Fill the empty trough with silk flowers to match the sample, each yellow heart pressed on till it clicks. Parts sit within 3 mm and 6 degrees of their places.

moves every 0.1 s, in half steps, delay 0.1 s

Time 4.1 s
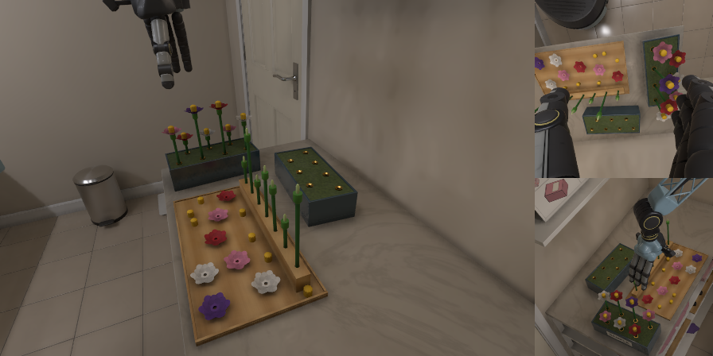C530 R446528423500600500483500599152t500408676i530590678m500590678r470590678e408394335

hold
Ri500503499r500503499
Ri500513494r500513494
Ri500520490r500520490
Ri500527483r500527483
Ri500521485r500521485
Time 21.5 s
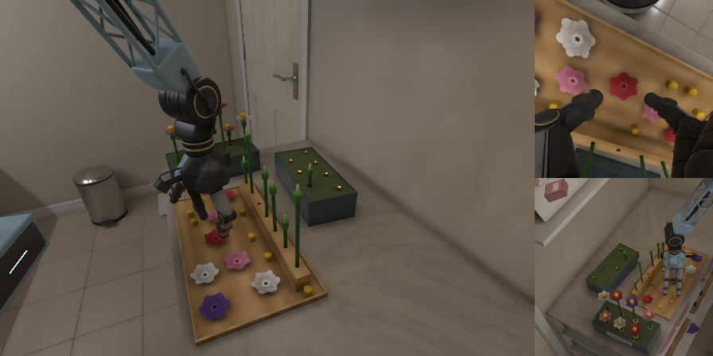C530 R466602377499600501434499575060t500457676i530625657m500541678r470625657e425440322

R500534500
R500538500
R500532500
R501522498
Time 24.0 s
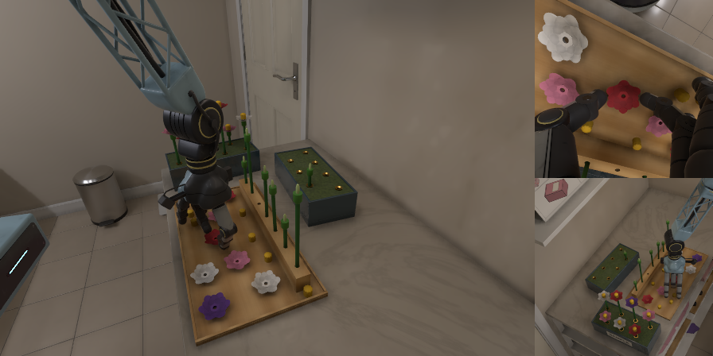C530 R466609377499600501434499575047t500463676i530601673m500534678r470601673e429442325

R514426516500510500500
R521414527502514501500
R526406534502516499500
R528404539501518498500
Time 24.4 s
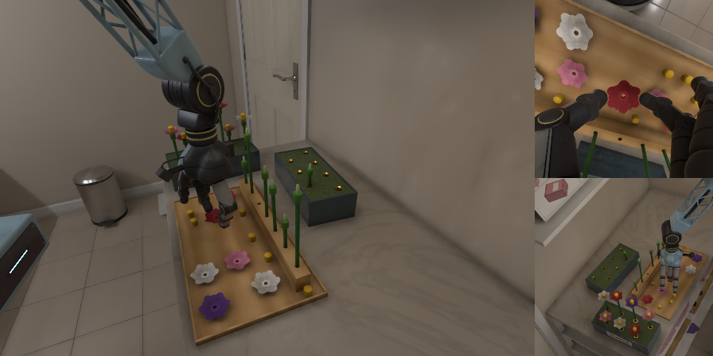C530 R470592381500600502440498580046t500464676i530600673m500533678r470600673e420437319

R528406541500520500500
R532406540500520500500
R535406537500520500500
R541408532500522500500
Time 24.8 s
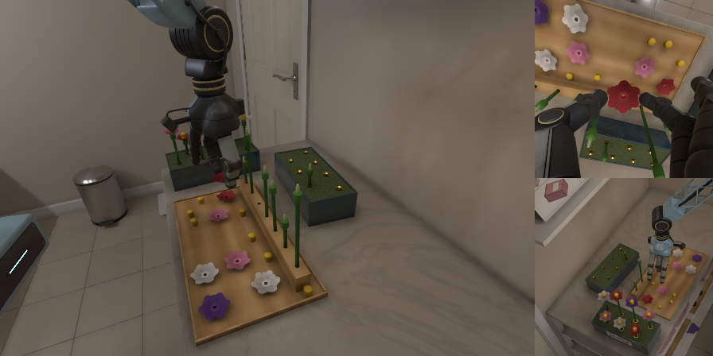C530 R477572390501600502452499588045t500464676i530600673m500533678r470600673e414434318

R551414527500524500500
R564434522500528500500
R577462520500532500500
R590496521499534502500e550528537
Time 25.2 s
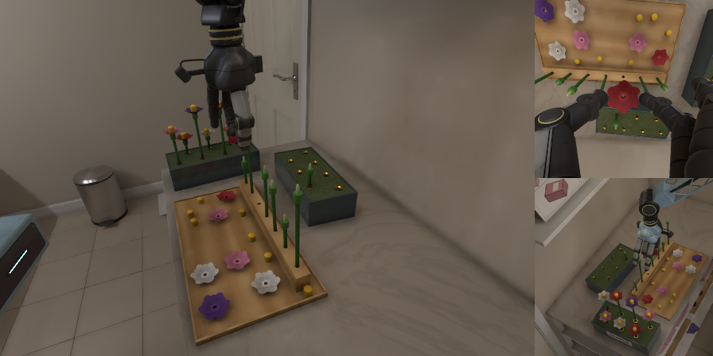C530 R488555395501600502470499595045t500464676i530600673m500533678r470600673e417435320

R594522520499536502500e562538545
R593542522500536500500
R593550522500536500500
R592554522500534500500
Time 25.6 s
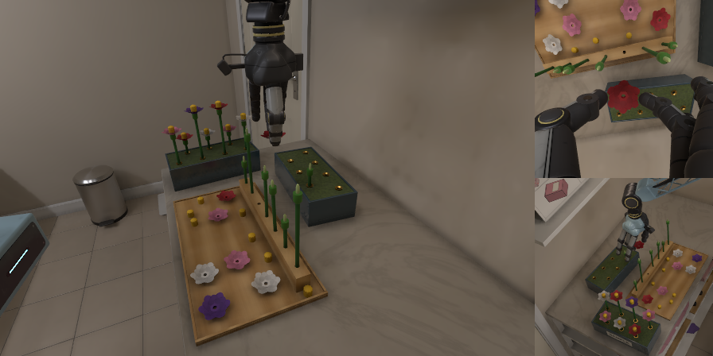C530 R508560400500600501497499600045t500464676i530600673m500533678r470600673e432445330

R588556519501532498500
R579550514501528498500
R568542511501524498500
R549532510501518498500
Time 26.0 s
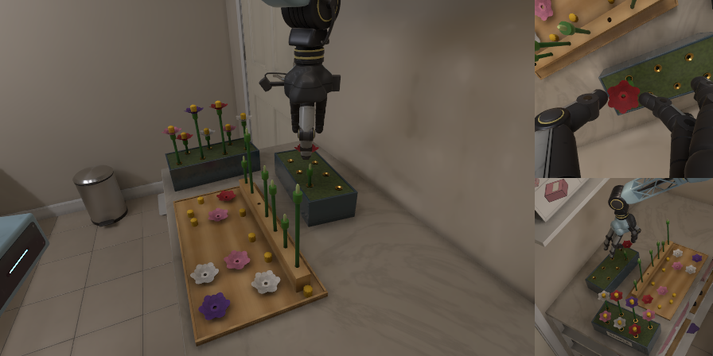C530 R526571404500600501520499598045t500464676i530600673m500532678r470600673e445457338

R532522505502512499500
R514510502502506499500
hold
hold
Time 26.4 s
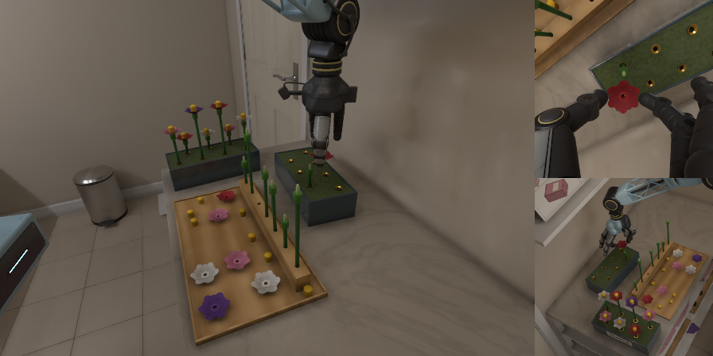C530 R532575405500600501527499596045t500464676i530600673m500532678r470600673e448460339

hold
R480504505
R462508508
R464510509
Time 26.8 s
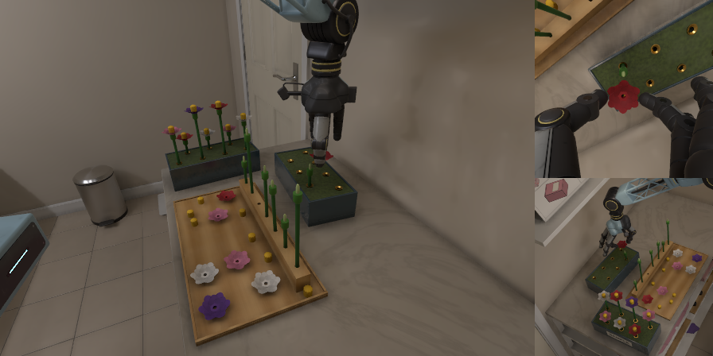C530 R530576406500600502527498596045t500464676i530600673m500532678r470600673e445459339

R480510505
R491512502
R496512501
R500516500
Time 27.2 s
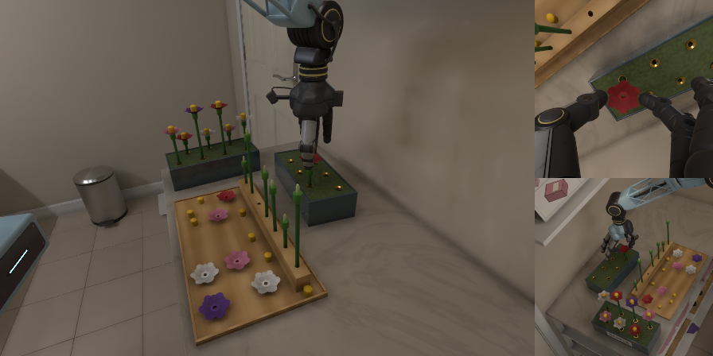C530 R526578407501600502527498596045t500464676i530600673m500532678r470600673e445458340

R500518500m500495499
R500518500t500501500m500498500
R498514499t500500501m500499500
R501508498t500501500m500499500
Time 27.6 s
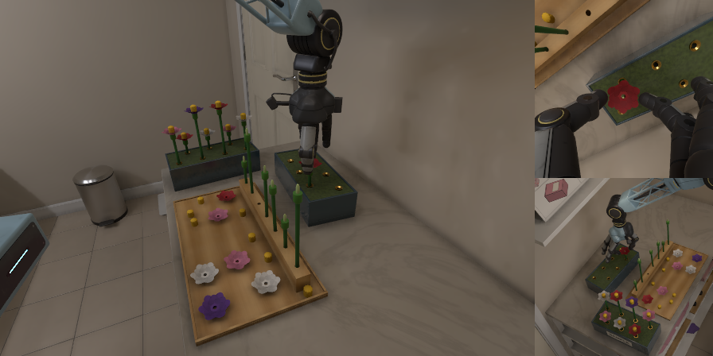C530 R525582407500600501527498596046t500464676i530600673m500533678r470600673e446460340

Rt500501500m500499500
hold
hold
Rt500501499
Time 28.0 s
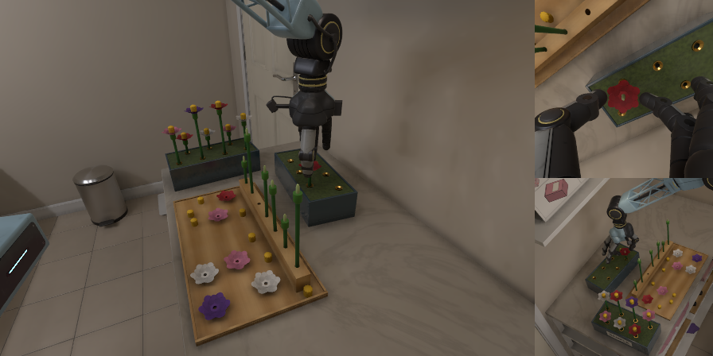C530 R526582407500600501527498596047t500463676i530600673m500533678r470600673e446460340

Rt500498499m500502499
Rt500495499m500505499
Rt500494499m500505499
Rt500497500i500503498m500504500r500503498
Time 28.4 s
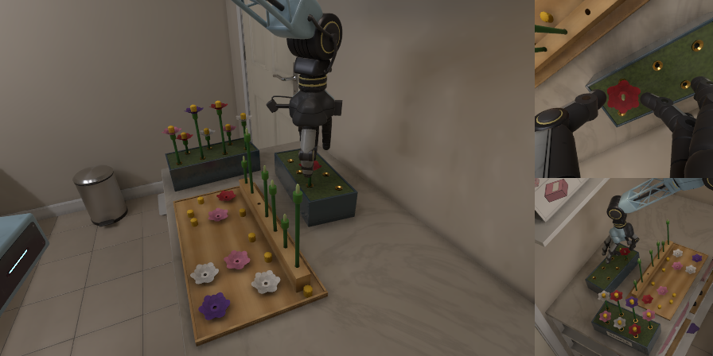C530 R526582407500600502527498596053t500460675i530600673m500537678r470600673e446460340

Ri500513492r500513492
Ri500515491r500515491
R500490500i500514491r500514491
R500474500i500511492r500511492
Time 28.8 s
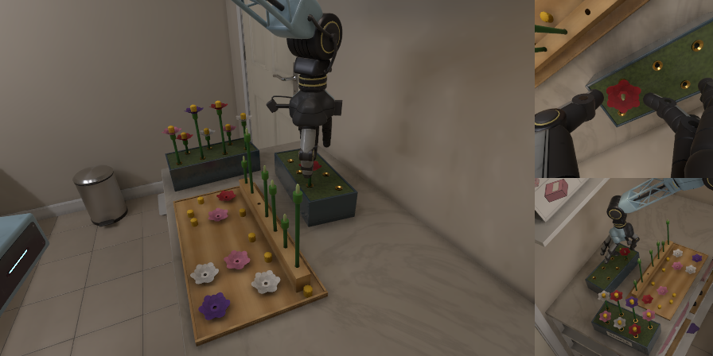C530 R526582407500600501527498596058t500458675i530613666m500539678r470613666e446459340

R492460498500504500500t500499500i500509493r500509493
R480454496500512500500
R466458495500520500500i500504497r500504497
R452470493500530500500
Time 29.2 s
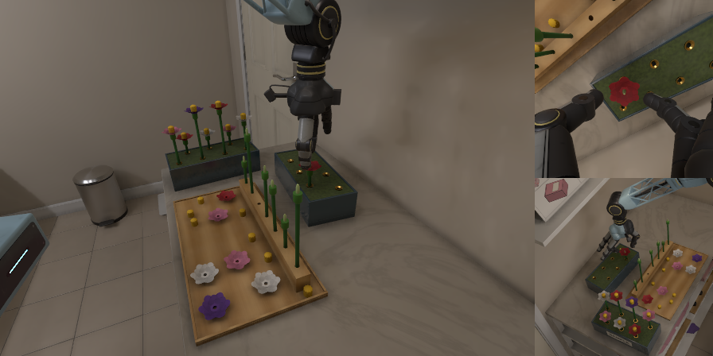C530 R523574406501600502533498594058t500458675i530623658m500539678r470623658e440454338

R443480490500536500500t500503500m500497500
R438482491500538500500t500507500m500494500
R435480488498538501500t500510500m500491500
R435482481498538501500t500511500m500489500
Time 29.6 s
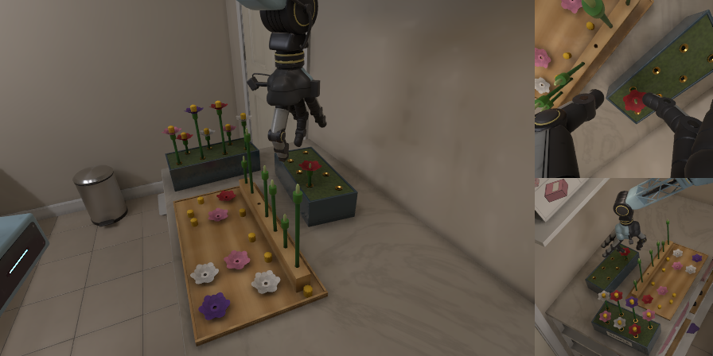C530 R510569404502600502557498582051t500461675i530625657m500535678r470625657e429446337

R434486477500538500500t500504500m500498500
R431486472500538500500t500509498i500498502m500486496r500498502
R430484470498536499500t500500501i500499500m500499500r500499500
R430484470498538501500t500503501m500498501
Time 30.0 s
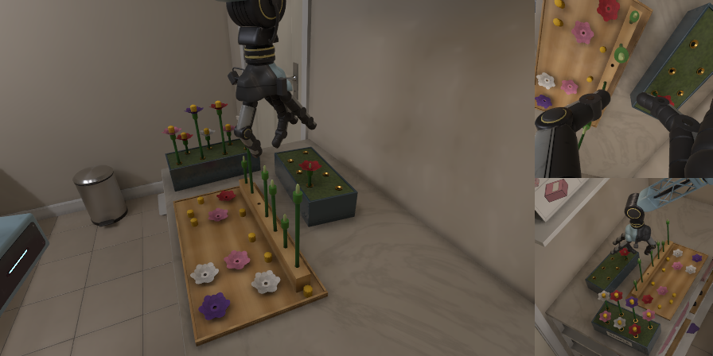C530 R496566399503600501578497562030t500471675i530624658m500524676r470624658e416438332

R430484470498538501500t500504500m500496500
R430486470498538499500t500519494i500500499m500473490r500501500e452474464
R426492475498536499500t500502500i500505495m500500501r500505495e460476459
R427500477498538501500r500505496e464480467
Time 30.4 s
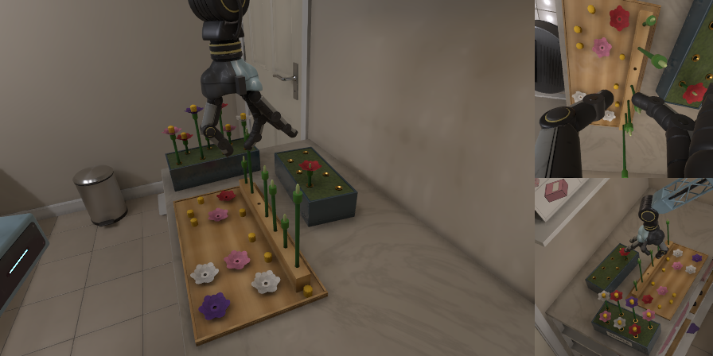C530 R480563393503600499593497537008t500480673i530618663m500510673r470620661e405432324

R428516484499538502500m500514505e471486479
R430536490499538502500e482492489
R435556494500538500500e498500499
R442576498500538500500e511506513
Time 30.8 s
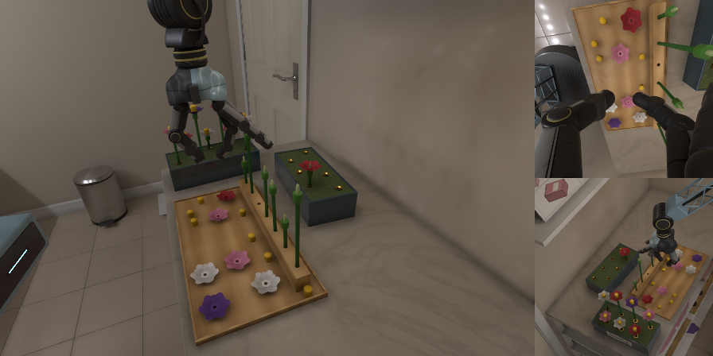C530 R465568390503600498600497509026t500474676i530619662m500524678r470625657e400430321

R451590503502536501500e523514527
R459598505502534501500e535520537
R467596505502530501500e540524541
R475584507502526501500e540524541
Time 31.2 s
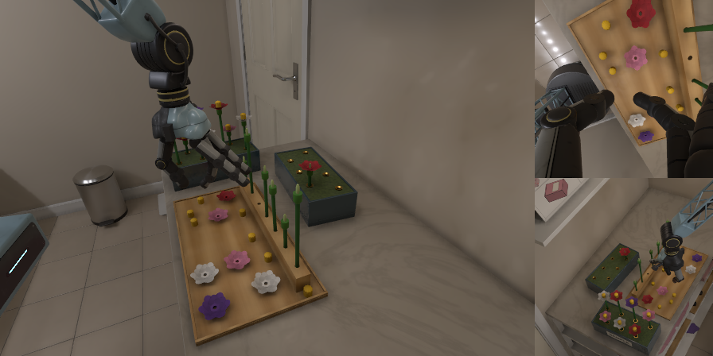C530 R454588390502600498598497482027t500474676i530619662m500524678r470624657e407435329

R481568507502520499500e534522535
R488548505502514499500e525516522
R493528502e518510511
R498510499502502501500
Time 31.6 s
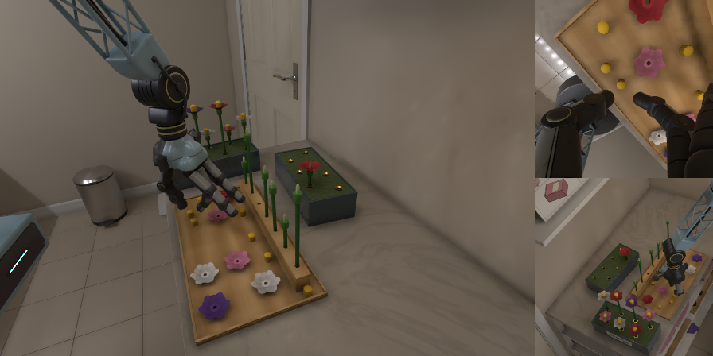C530 R451601392503600499595497469027t500474676i530619662m500524678r470624657e413439335

hold
hold
hold
R499510502
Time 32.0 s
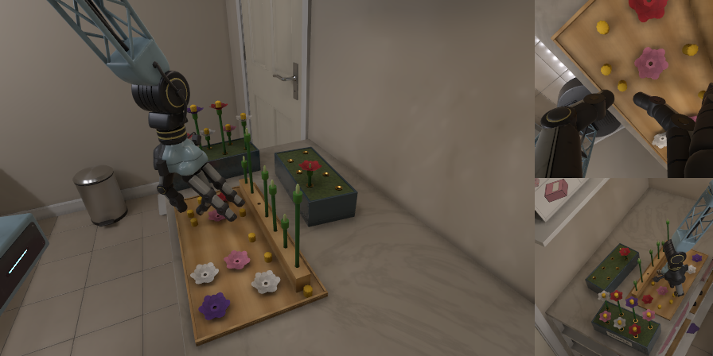C530 R451602392502600499595498469027t500474676i530619662m500524678r470624657e414438335

R499520504
R499530504
R499532502e522516517
R501530498e521514512
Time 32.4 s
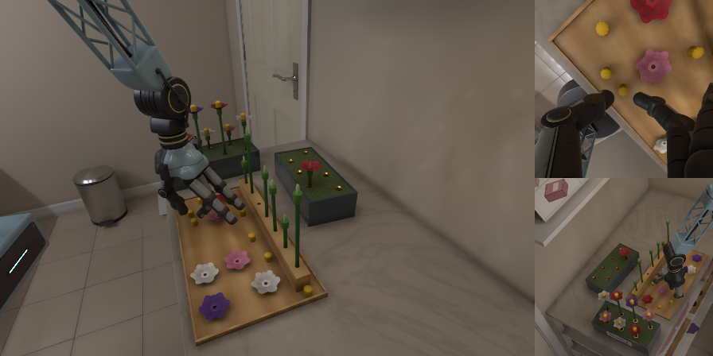C530 R450607392502600499595498469027t500474676i530619662m500524678r470624657e417441338

R502522499t500501500m500498500e513510512
R500512500t500505500m500495500e506506508
R500504500t500508500e501502502
Rt500504500m500495500e499500502
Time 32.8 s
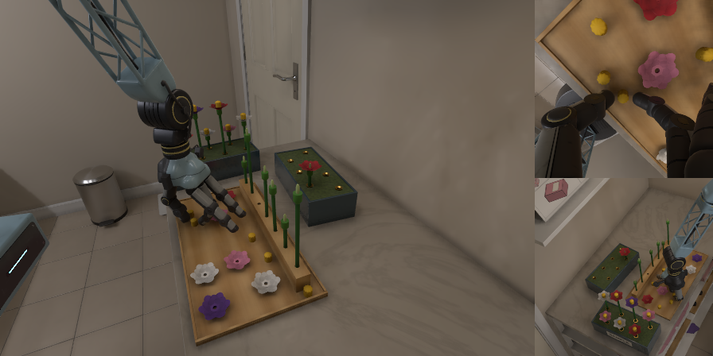C530 R451611392502600499595498469021t500476676i530619662m500521678r470624657e419443340

R498500499t500504500m500495500
Rt500504500m500495500
Rt500503500i500505495m500496499r500499501
R500496500t500505498i500503498m500492496r500496503
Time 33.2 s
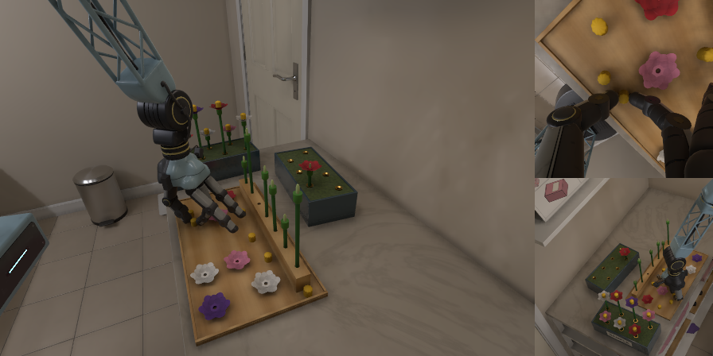C530 R450611392502600499595498469013t500481676i530619662m500517678r470624657e419443340

R502482501t500508496i500498501m500487494r500493506
R504464501t500509496i500494504r500492506
R510440501500496500500t500509497i500492506m500487495r500492506
R517422505498492499500i500492505r500492506
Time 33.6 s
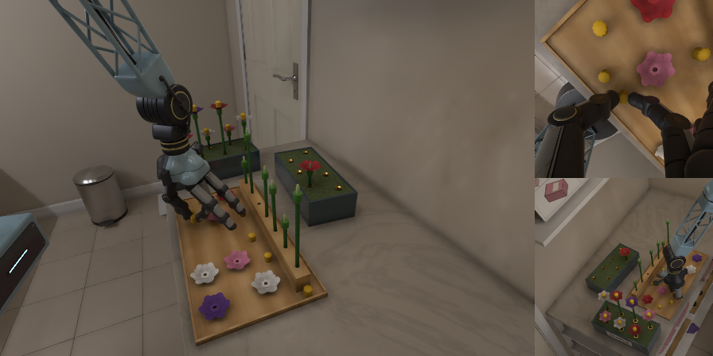C530 R451605392502600499595498469010t500482675i530615665m500516677r470617664e416439335

R529408506498490501500i500492505r500492505
R538404507498488501500i500492505r500492505
R547402503498490501500i500492505r500492505
R550402500498492501500i500492505r500492505
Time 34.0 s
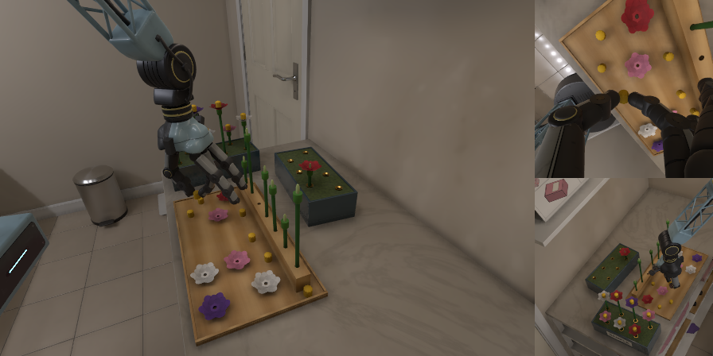C530 R458585394502600498597497477010t500482675i530605671m500516677r470607670e410434326

R556408499498494501500i500493503r500492505
R566418500498494501500
R580442504498492499500
R591470507500490500500i500497501r500499500
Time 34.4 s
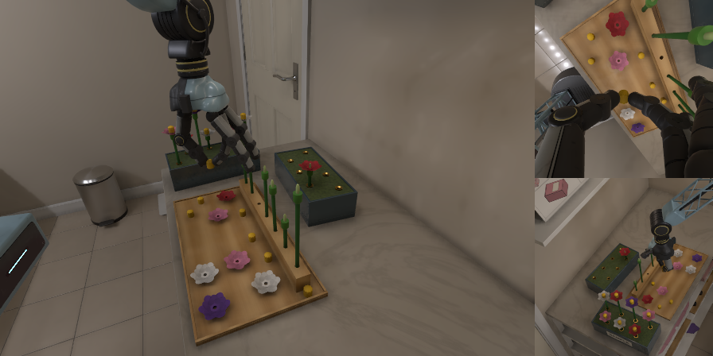C530 R471566394502600497598498482010t500482675i530597675m500516677r470599675e409433321

R599498516500488500500e566530517
R606514524500486500500
R606520528502484499500r500498500
R604522528502482499500
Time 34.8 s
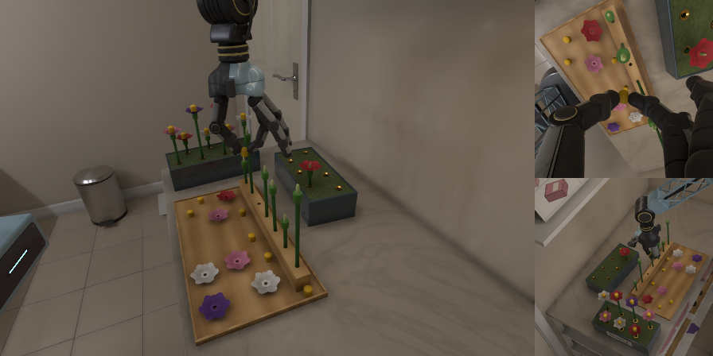C530 R493566398502600498600498492010t500482675i530595676m500516677r470598675e425441326

R604522523502482499500r500497501
R604522523502484499500
R592522520502486499500
R576522517503486497500
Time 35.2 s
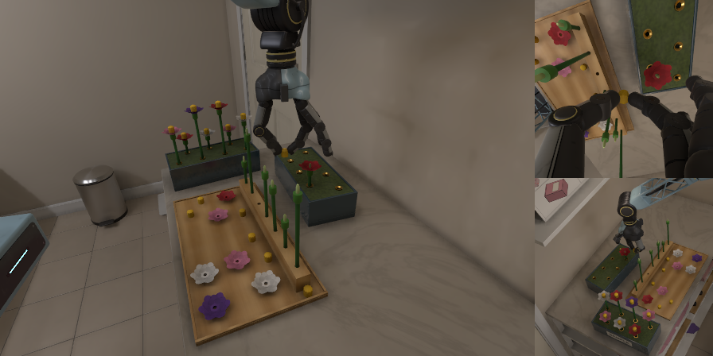C530 R515570403501600499600499504010t500482675i530595676m500516677r470594676e441452331

R552520513503490497500
R533516507501494498500
R516510502
hold
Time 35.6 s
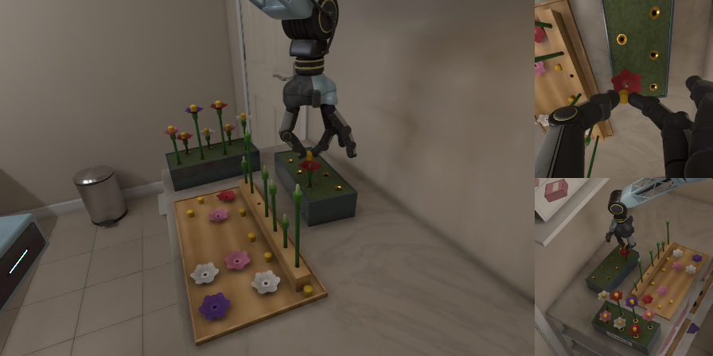C530 R526574405502600500599498511010t500482675i530595676m500516677r470594676e447457333

hold
hold
R498506506
R497512512
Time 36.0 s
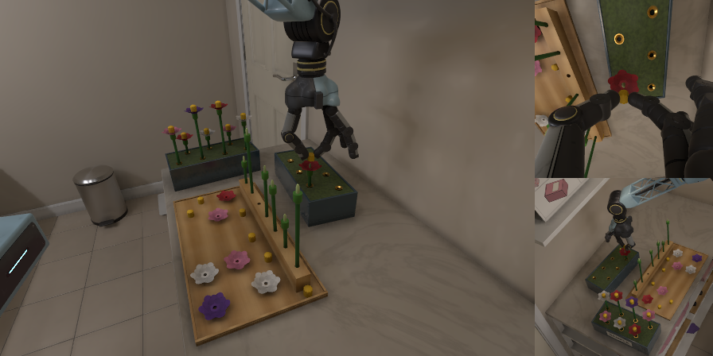C530 R526575405503600500599497511010t500482675i530595676m500516677r470594676e447457334

R497512510
R499510502
R501510498
R500510500t500507498m500490497
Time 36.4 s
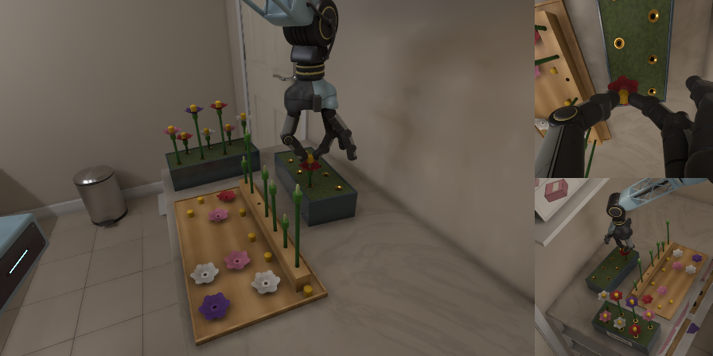C530 R525577407503600500599497511010t500482675i530595676m500516677r470594676e448458335

R500510500t500502499m500497499
R500510500t500500499m500499500
Rt500500499m500499500
R500502500t500501500
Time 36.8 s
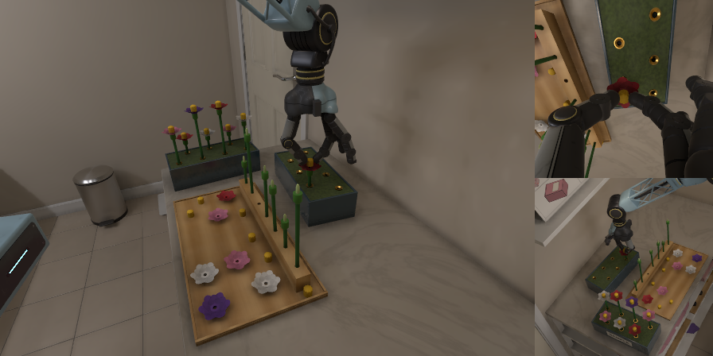C530 R525579407503600500599497511012t500481675i530595676m500517678r470594676e448459335

Rt500501500
Rm500498499
hold
Rt500502500
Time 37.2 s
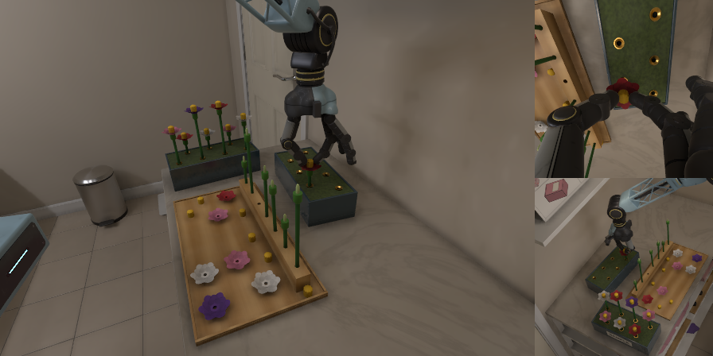C530 R525580407503600500599497511013t500481676i530595676m500517678r470594676e448459335

Rt500501500m500498499
Rt500497500m500502499
Rt500496499m500503498
Rt500496500m500504499
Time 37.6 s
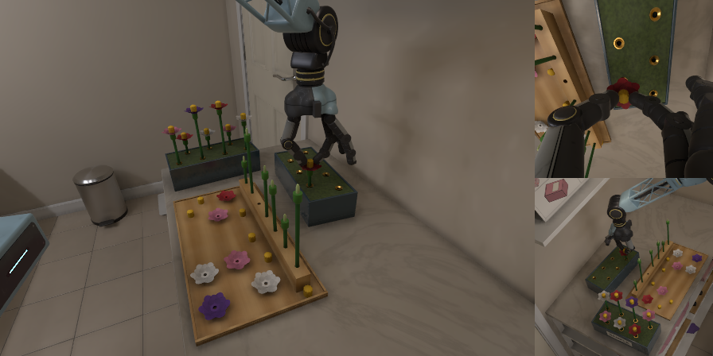C530 R525579407503600500599497511015t500480676i530595676m500518677r470594676e448459335

Ri500509496m500503500r500509496
Ri500519490m500502501r500519489
Ri500520488m500501501r500520488
R501488498t500499500i500516489m500501501r500518488
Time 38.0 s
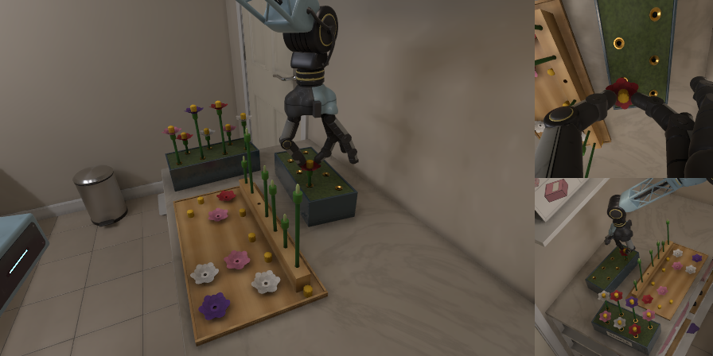C530 R525579407503600500599497511021t500477676i530608670m500521677r470607670e448459335

R501472498t500500501i500514489m500501501r500515489
R501468496t500504500m500497500
R500480492t500505500m500495500
R503492490t500506500r500501499
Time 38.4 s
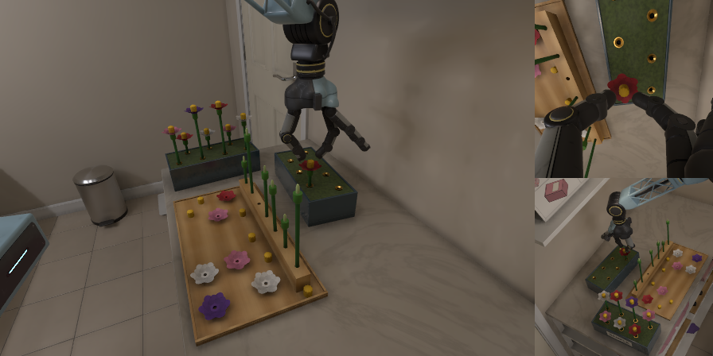C530 R526574406503600500599497511019t500478676i530624658m500521678r470624657e447457334

Rt500505500m500496500
Rt500505500m500495500
Rt500505500
Rt500505500m500495500
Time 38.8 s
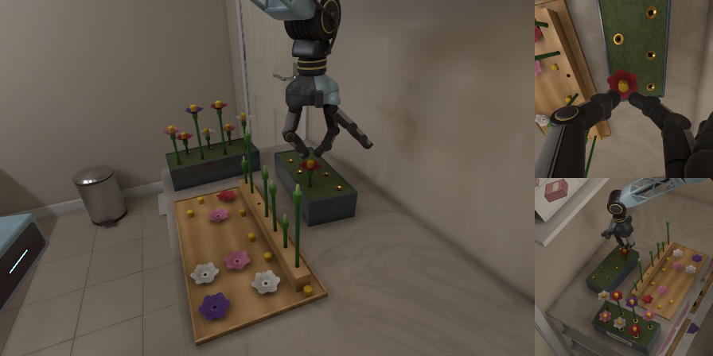C530 R526574405503600500599497511007t500484676i530624657m500515678r470625657e447457333

Rt500505500m500495500
R499504502t500505500m500495500
R500512508m500495500
R501518511t500504498i500499501m500493497r500499501
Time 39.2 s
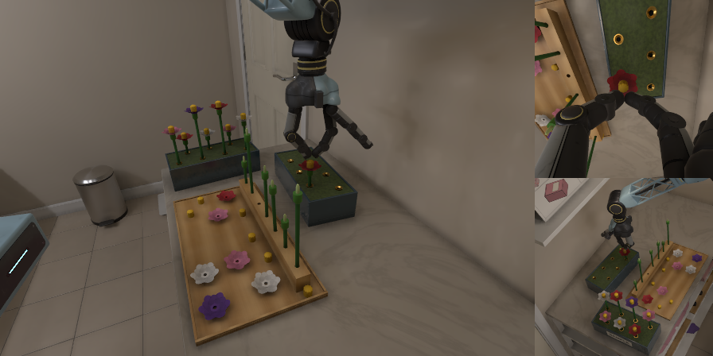C530 R526575406503600500599497511000t500489676i530624657m500510678r470625657e447458334

R500516508t500508497i500493506m500488495r500493506
R499516502t500504499m500495498
R501520498t500504499i500492506r500492506
R501528498t500505498i500493505m500492497r500495504
